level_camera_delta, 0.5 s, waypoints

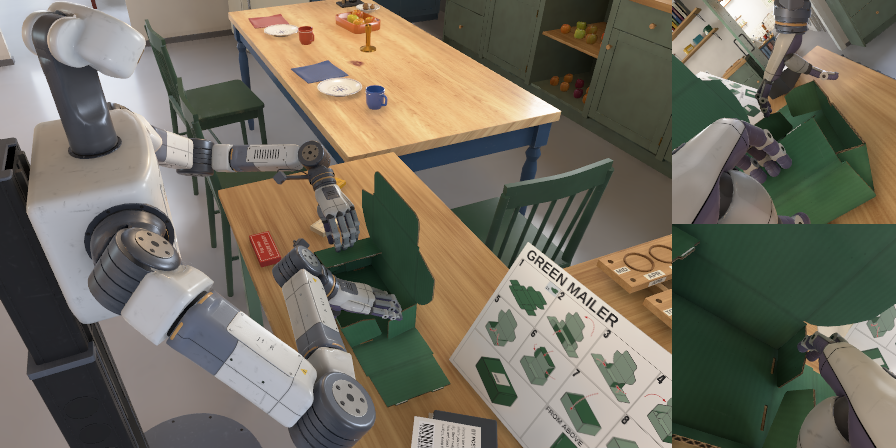R 32 860 797, 9 100 2, 98 -9 20, 96, tips 12 -35 108, 21 130 107, 4 128 109, -12 130 105, -31 125 83. L -16 827 1026, 14 94 -32, -36 35 87, 45, tips 15 -17 125, 21 -77 126, 4 -77 125, -13 -77 122, -27 -79 109. Base. Camera 1700, -1 60 80, 100 2 0

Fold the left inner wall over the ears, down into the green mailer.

R500506500499499504500t487548516i500500500m501496503r500500500l500500500 L501505500501500501499t500500500i500501500m500502501r500500500l500500500 B500500500
